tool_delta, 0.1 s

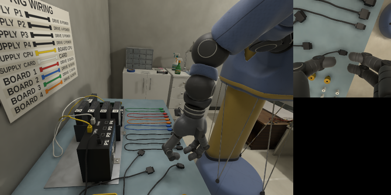R 155 373 339, 0 100 -1, 96 0 30, 26, tips 0 -25 159, 15 23 160, -15 23 160. Base. Camera 1231, 3 41 91, 100 -7 0

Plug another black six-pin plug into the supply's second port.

R500498501500500482499t500500500i500500500m500500500 B500500500
